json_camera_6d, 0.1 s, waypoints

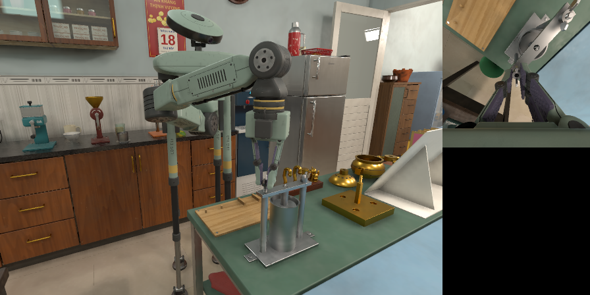R 99 67 537, 1 97 26, 92 9 -38, 14. Base. Camera 397, -1 -97 -26
{"arm": {"position": [0.099, 0.067, 0.537], "rotation": [0.390, -0.239, 0.889, 0.921, 0.095, -0.378], "gripper": 0.014}, "base": [0.000, 0.000, 0.000]}

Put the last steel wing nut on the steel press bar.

{"arm": {"position": [0.099, 0.079, 0.540], "rotation": [0.389, -0.241, 0.889, 0.921, 0.098, -0.376], "gripper": 0.008}, "base": [0.000, 0.000, 0.000]}
